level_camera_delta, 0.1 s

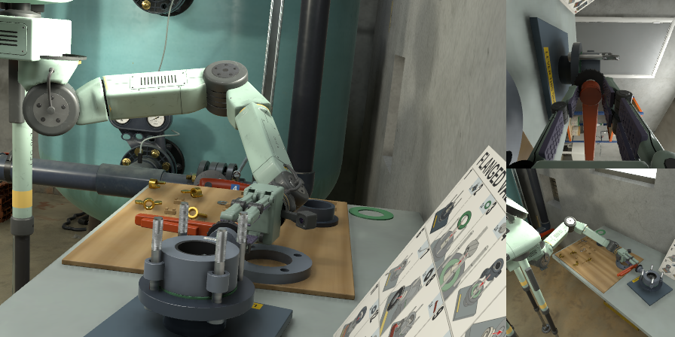R 3 285 926, -30 0 -96, 0 -100 0, 35. Base. Camera 376, 2 20 98, 100 -8 0

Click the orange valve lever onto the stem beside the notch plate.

R500500500500500500508 B500500500
